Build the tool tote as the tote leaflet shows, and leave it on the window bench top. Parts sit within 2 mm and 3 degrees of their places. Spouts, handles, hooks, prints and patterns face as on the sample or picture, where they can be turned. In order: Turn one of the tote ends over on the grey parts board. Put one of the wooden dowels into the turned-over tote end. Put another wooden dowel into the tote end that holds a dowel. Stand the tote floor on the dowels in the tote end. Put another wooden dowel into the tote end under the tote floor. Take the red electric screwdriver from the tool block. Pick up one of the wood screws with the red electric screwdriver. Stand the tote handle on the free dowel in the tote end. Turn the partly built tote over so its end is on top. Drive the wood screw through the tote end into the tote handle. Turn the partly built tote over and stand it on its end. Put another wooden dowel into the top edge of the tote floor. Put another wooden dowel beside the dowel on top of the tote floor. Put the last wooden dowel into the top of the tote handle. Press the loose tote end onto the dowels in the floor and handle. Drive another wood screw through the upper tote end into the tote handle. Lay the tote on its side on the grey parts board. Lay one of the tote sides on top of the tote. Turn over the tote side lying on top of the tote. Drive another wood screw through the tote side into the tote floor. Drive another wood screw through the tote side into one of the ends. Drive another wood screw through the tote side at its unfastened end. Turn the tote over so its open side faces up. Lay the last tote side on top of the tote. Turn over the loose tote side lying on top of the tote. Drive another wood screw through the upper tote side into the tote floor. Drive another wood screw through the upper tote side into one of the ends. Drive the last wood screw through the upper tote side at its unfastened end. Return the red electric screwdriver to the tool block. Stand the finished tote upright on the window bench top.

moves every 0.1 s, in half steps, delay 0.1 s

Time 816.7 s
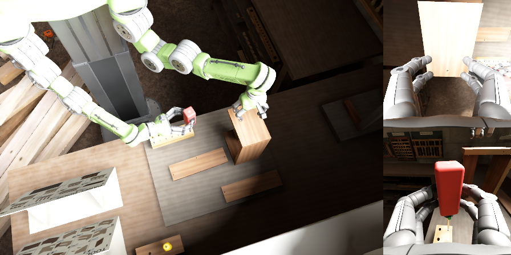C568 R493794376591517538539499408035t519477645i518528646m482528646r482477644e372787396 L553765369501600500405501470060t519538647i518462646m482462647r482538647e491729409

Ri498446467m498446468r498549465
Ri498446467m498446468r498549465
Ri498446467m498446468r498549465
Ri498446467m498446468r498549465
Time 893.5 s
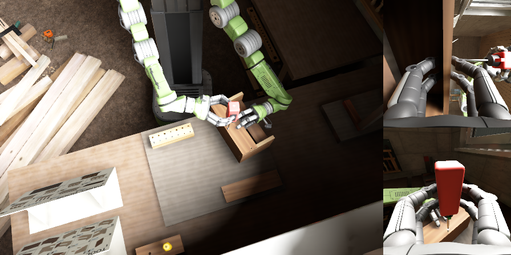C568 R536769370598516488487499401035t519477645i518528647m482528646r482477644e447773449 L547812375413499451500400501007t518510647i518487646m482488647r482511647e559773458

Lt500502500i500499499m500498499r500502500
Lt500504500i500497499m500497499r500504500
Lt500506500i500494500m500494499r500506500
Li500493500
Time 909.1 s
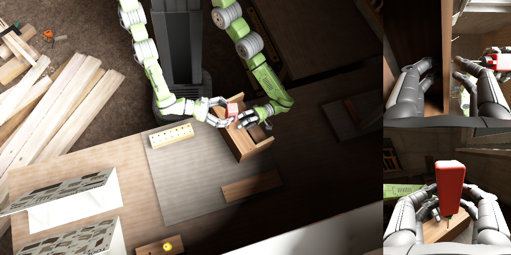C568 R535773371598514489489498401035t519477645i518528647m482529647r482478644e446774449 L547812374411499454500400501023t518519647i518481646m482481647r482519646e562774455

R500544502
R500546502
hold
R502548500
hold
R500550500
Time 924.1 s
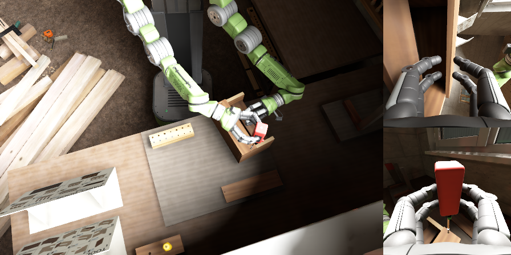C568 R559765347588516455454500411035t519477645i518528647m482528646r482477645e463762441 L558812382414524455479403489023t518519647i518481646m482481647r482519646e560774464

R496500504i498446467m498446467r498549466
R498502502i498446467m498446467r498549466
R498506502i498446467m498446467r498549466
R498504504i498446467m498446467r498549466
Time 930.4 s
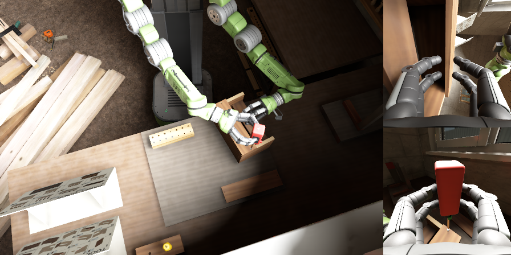C568 R558771348589512455455499411035t519477645i518528647m482528646r482478644e462766441 L558811383414524455479403489023t518519647i518481646m482481647r482519646e560774463

hold
R502558502
hold
R500558502
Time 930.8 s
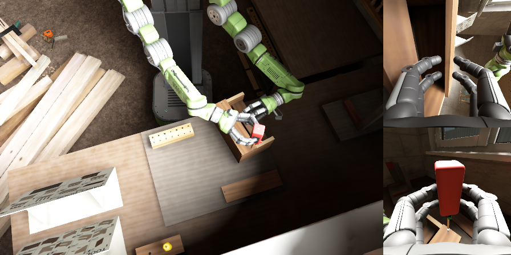C568 R558771348589512455455499411035t519477645i518528647m482528646r482478644e462766441 L558811383414524455479403489023t518519647i518481646m482481647r482519646e560774463

R500558502
hold
R502558502
hold
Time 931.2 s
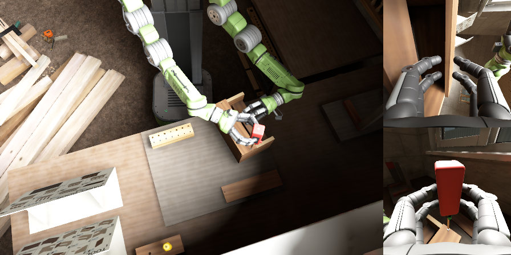C568 R558771348589512455455499411035t519477645i518528647m482528646r482478644e462766441 L558811383414524455479403489023t518519647i518481646m482481647r482519646e560774463

R500558502
R500558502
hold
hold
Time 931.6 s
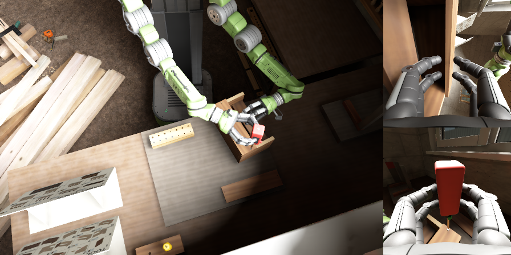C568 R558772348589512456455499411035t519477645i518528647m482528646r482478644e462766441 L558811383414524455479403489023t518519647i518481646m482481647r482519646e560774463

R502558502
hold
R500558502
R500558502
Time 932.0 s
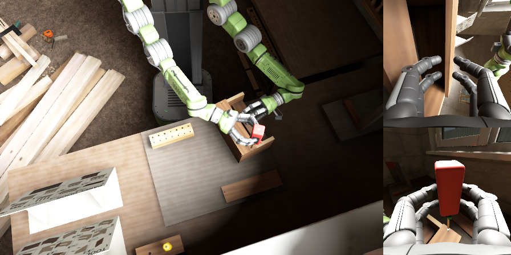C568 R558772348589512456455499410035t519477645i518528647m482529646r482478644e462766441 L558811383414524455479403489023t518519647i518481646m482481647r482519646e560774463

R500558502
hold
R500558502
hold
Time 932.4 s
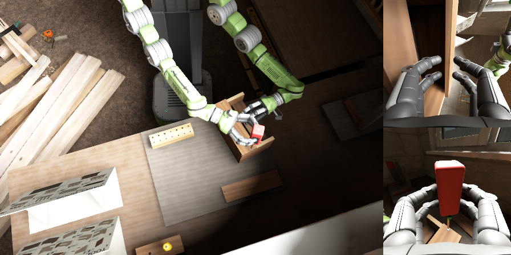C568 R558772348589512456456499410035t519477645i518528647m482529647r482478644e462766441 L558811383414524455479403489023t518519647i518481646m482481647r482519646e560774463

R500558502
R502558502
R502558502
hold
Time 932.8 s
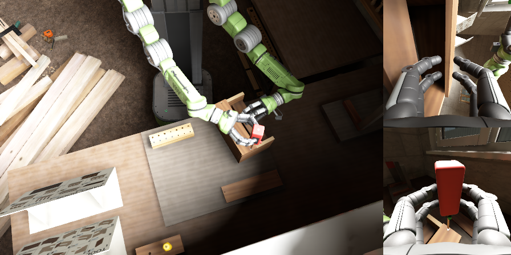C568 R558773348589512456456499410035t519477645i518528647m482529647r482478644e462766441 L558811383414524455479403489023t518519647i518481646m482481647r482519646e560774463

R500560502
hold
hold
hold
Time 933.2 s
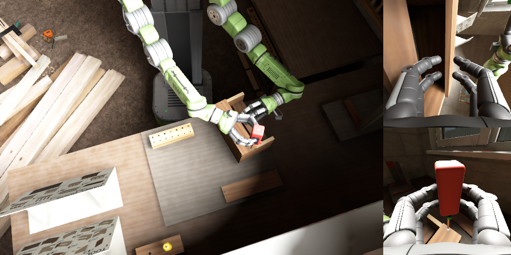C568 R558773348589512456456499410035t519477645i518528647m482529647r482478644e462766441 L558811383414524455479403489023t518519647i518481646m482481647r482519646e560774463

hold
hold
R500558502
hold
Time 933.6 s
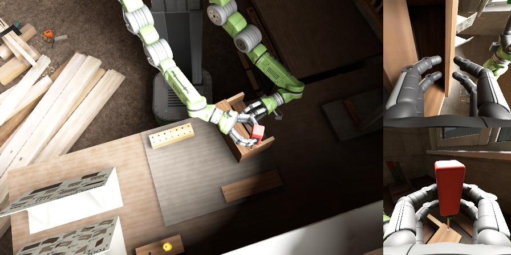C568 R558773348589512456456499410035t519477645i518528647m482529647r482478644e462766441 L558811383414524455479403489023t518519647i518481646m482481647r482519646e560774463

R500560502
hold
hold
R502550500
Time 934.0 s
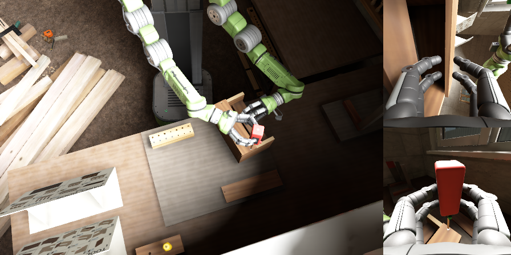C568 R558773348589512456456499410035t519477645i518528647m482529647r482478644e462767441 L558811383414524455479403489023t518519647i518481646m482481647r482519646e560774463

R502540500
R502518500
R500496500
R488474506
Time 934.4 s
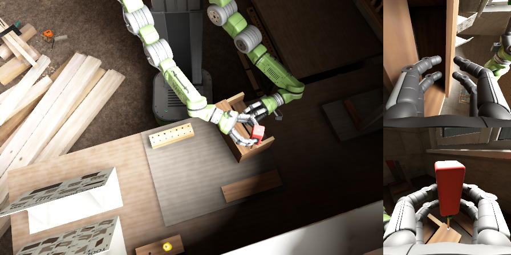C568 R558773348589514456456499410035t519477645i518528647m482529647r482478644e462766441 L558812382414524455479403489023t518519647i518481646m482481647r482519646e560774463

R470456513
R436448525
R407464532500500500500
R389484534500496500500
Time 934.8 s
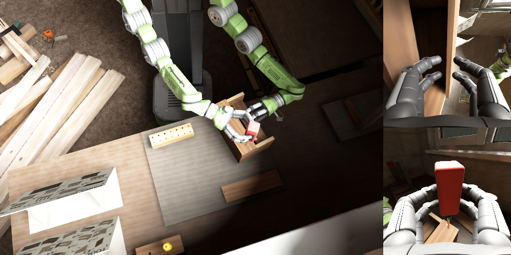C568 R550766350588516455454500411035t518477645i518528647m482529647r482478645e458767445 L558812382414524455479403489023t518519647i518481646m482481647r482519646e560774464

R383498530498492500500
R384514526498490500500
R386522524500490498500
R386528524500490498500r500548468
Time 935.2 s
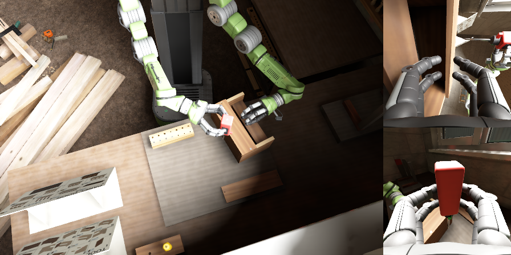C568 R526767357590517459459500409035t518477645i518528647m482529647r482478645e445774452 L558812382414524455479403489023t518519647i518481646m482481647r482519646e560774464

R384532526498488500500
R384536526498488500500
R386538526498488500500
R388542524498490500500
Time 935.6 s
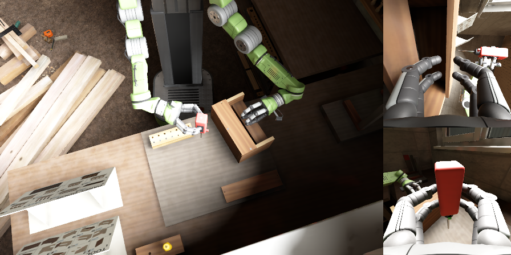C568 R505774361592516465465500406035t518477645i518528647m482529647r482478645e435780458 L558812382414524455479403489023t518519647i518481646m482481647r482519646e560774464

R392540524498492498500
R402536524
R414532524500496500500
R430522521500498500500
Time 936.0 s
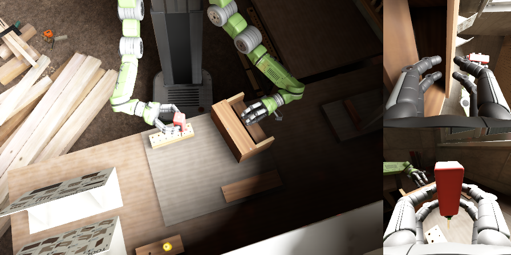C568 R481783367594516470470499405034t518477645i518528647m482528647r482478644e427783462 L558812382414524455479403489023t518519647i518481646m482481647r482519646e560774464

R448516517
R468508511
R482504506
R490500504
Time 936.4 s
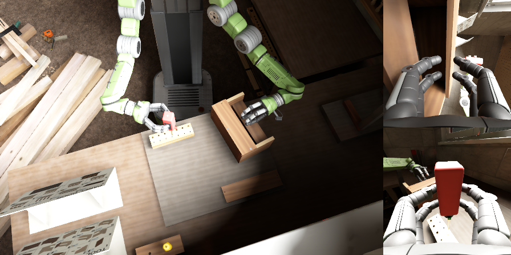C568 R472787370594516471470499405034t518477645i518528647m482528647r482478644e424784465 L558812382414524455479403489023t518519647i518481646m482481647r482519646e560774464

hold
hold
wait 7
R500502504
R500506504
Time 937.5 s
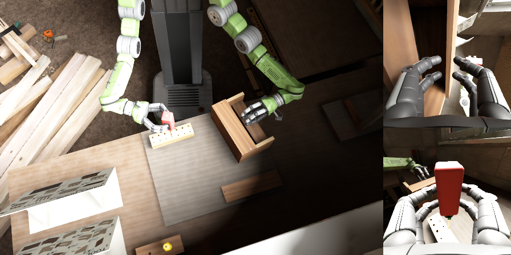C568 R471787370594516471470499404034t518477645i518528647m482528647r482478644e424784465 L558812382414524455479403489023t518519647i518481646m482481647r482519646e560774464

R500514506
R498518506
R498520506
R498516506
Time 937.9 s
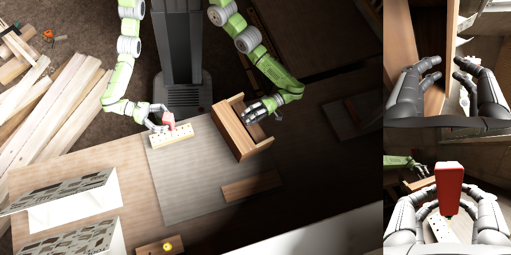C568 R471790371594516471471499404034t518477645i518528647m482528647r482478644e424785465 L558812382414524455479403489023t518519647i518481646m482481647r482519646e560774464

R498514504
R498512502
R498510502
R500510504
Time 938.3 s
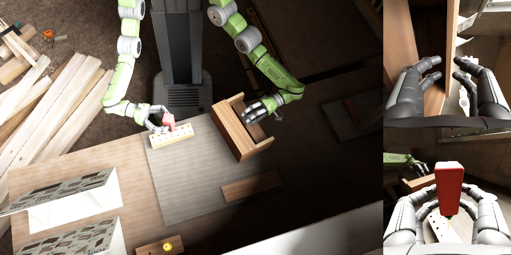C568 R471793371594516471470499404034t518477645i518528647m482528647r482478644e424785466 L558812382414524455479403489023t518519647i518481646m482481647r482519646e560774464

R500508502
hold
R498508502
hold
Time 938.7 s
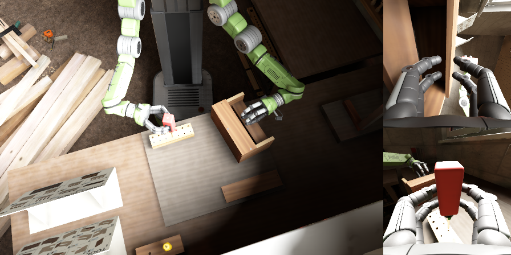C568 R471794371594515471470499404034t518477645i518528647m482528647r482478645e424786465 L558812382414524455479403489023t518519647i518481646m482481647r482519646e560774464

hold
hold
hold
hold
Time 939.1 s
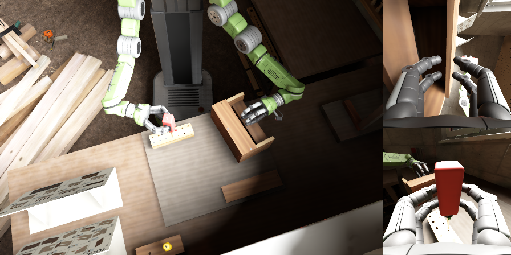C568 R471794371594515471470499404034t518477645i518528647m482528647r482477645e424786465 L558812382414524455479403489023t518519647i518481646m482481647r482519646e560774464

hold
Ri499445465m499446466r499549467
hold
hold
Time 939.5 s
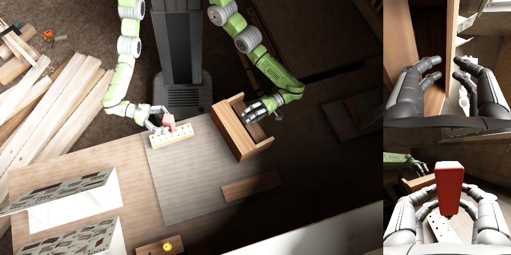C568 R471794371594515471470499404034t518477645i518528647m482528647r482478645e424786465 L558812382414524455479403489023t518519647i518481646m482481647r482519646e560774464

R498508504
hold
hold
hold
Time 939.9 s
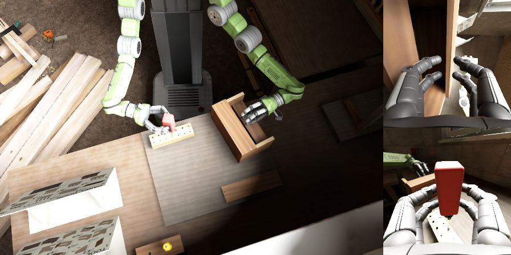C568 R471794371594515471470499405034t518477645i518528647m482528647r482478645e424786465 L558812382414524455479403489023t518519647i518481646m482481647r482519646e560774464

hold
hold
hold
hold
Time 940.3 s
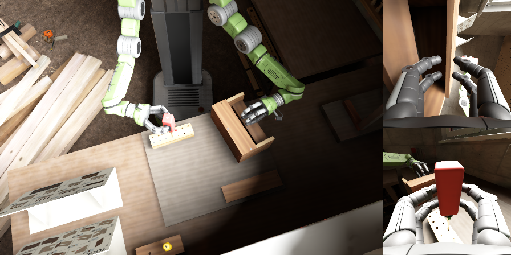C568 R471794371594515471470499405034t518477645i518528647m482528647r482478645e424786465 L558812382414524455479403489023t518519647i518481646m482481647r482519646e560774464

hold
hold
hold
hold
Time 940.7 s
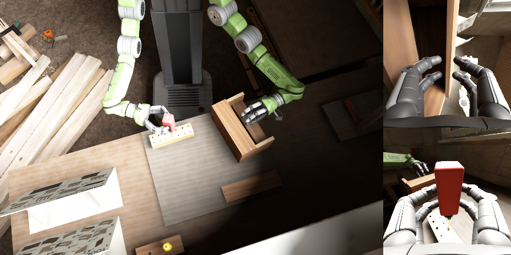C568 R471794371594515471470499405034t518477645i518528647m482528647r482478645e424786465 L558812382414524455479403489023t518519647i518481646m482481647r482519646e560774464

hold
R500502504
R500494504
R500478502
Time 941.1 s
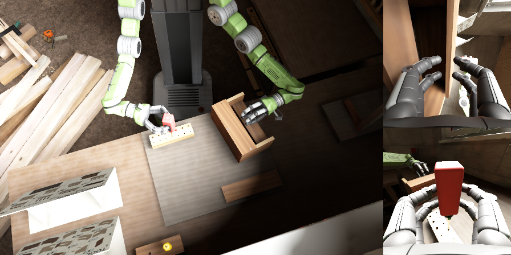C568 R471794371594515471470499405034t518477645i518528647m482528647r482478645e424786465 L558812382414524455479403489023t518519647i518481646m482481647r482519646e560774464

R498460502t501537480i499445465m499446466r499549467
R498448504i499445465m499446466r499549467
R500446506i499445465m499446466r499549467
R506446506i499445465m499446466r499549467
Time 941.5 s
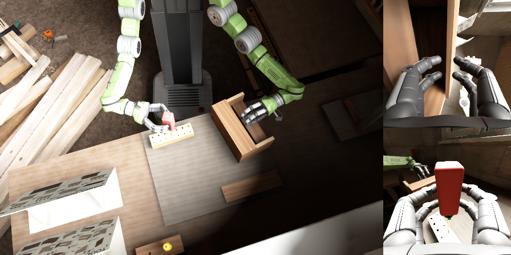C568 R471788371594516471470499404034t519478645i518528647m482528647r482477645e424784466 L558812382414524455479403489023t518519647i518481646m482481647r482519646e560774464

R516448508500496500500i499445465m499446466r499549467
R540450517500490500500
R566450527500486500500
R583448539500480498500
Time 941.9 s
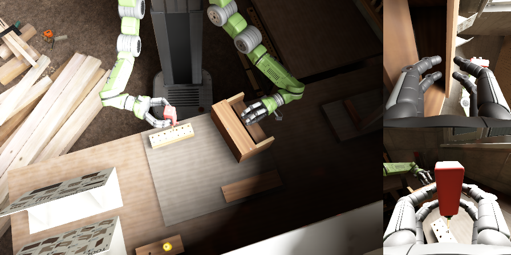C568 R475777373595516474473499404034t519478645i518528647m482528647r482477645e425782464 L558812382414524455479403489023t518519647i518481646m482481647r482519646e560774464

R591444546500476498500
R591446552500474500500
R591448554498472500500
R589454556500472498500
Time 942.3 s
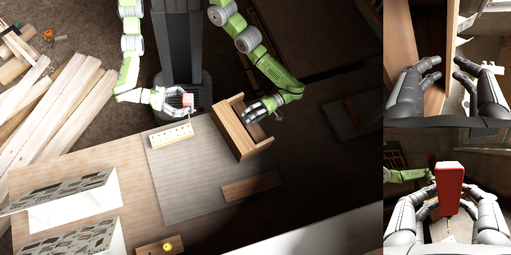C568 R495766382598517489489500401034t519478645i518528647m482528647r482477645e430779462 L558812382414524455479403489023t518519647i518481646m482481647r482519646e560774464

R589462558500474498500
R585476558500476500500
R577488553500478500500
R563500545500482500500
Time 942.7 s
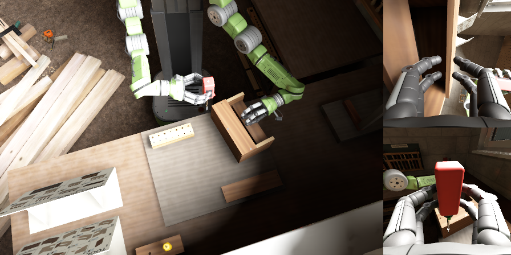C568 R514759394598516508508500400034t519478645i518528647m482528647r482477645e437776459 L558812382414524455479403489023t518519647i518481646m482481647r482519646e560774464

R547506535500486498500
R534510527500490498500
R526510520500492500500
R518508514500494500500
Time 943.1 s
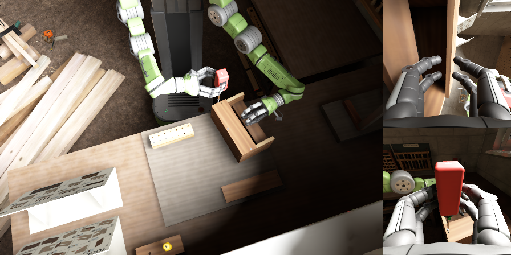C568 R526760401597516519519500402034t519478645i518528647m482528647r482477645e441776459 L558812382414524455479403489023t518519647i518481646m482481647r482519646e560774464

R512504510
hold
hold
hold
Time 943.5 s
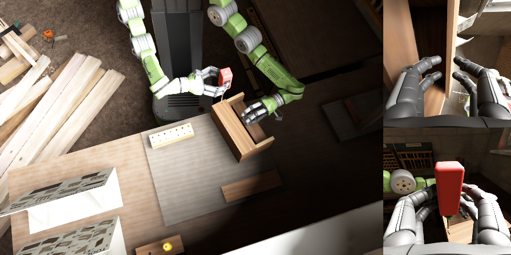C568 R529762403596516521521500402034t519478645i518528647m482528647r482477645e443776459 L558812382414524455479403489023t518519647i518481646m482481647r482519646e560774464

hold
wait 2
Ri499445465m499446466r499549466
hold
hold
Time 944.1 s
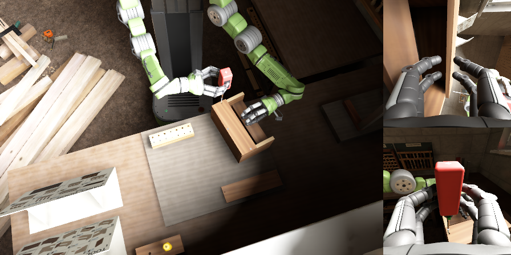C568 R529762403596516521521500402034t519478645i518528647m482528647r482477644e442776459 L558812382414524455479403489023t518519647i518481646m482481647r482519646e560774464

R498498502
R498500502
R498502500
R500502500
R500504500
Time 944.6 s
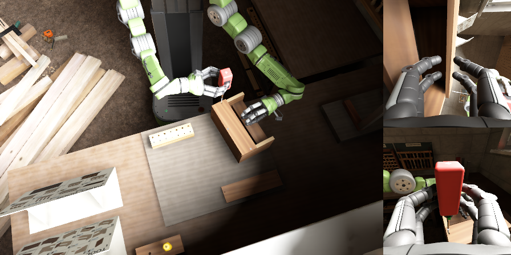C568 R529762403596516521521500402034t519478645i518528647m482528647r482477644e443776459 L558812382414524455479403489023t518519647i518481646m482481647r482519646e560774464

R498506500
R496506502
R496506502
R498506502
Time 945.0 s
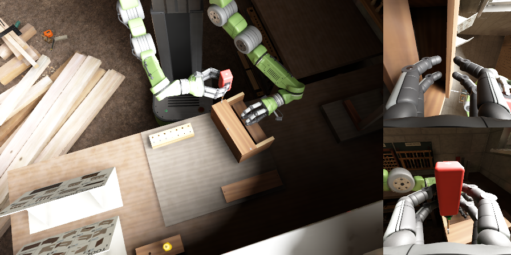C568 R529764402596516521521500402034t519478645i518528647m482528647r482477644e443776459 L558812382414524455479403489023t518519647i518481646m482481647r482519646e560774464

R498504502
hold
hold
hold
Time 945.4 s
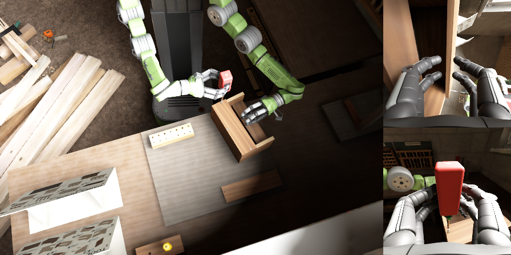C568 R529765402596516521521500402034t519478645i518528647m482528647r482477644e443777459 L558812382414524455479403489023t518519647i518481646m482481647r482519646e560774464

hold
hold
hold
hold
